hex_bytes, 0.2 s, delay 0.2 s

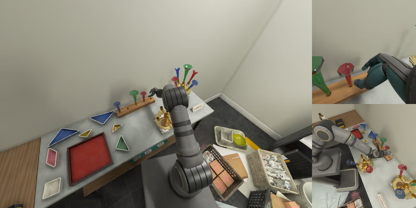R -34 631 643, -69 72 11, 18 3 98, 20, tips 13 16 104, 13 63 105, 5 36 62. Camera 769, 2 76 65, 100 -3 0

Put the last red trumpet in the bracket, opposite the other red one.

7FA80481D800800800BEE800800800800800800800800800
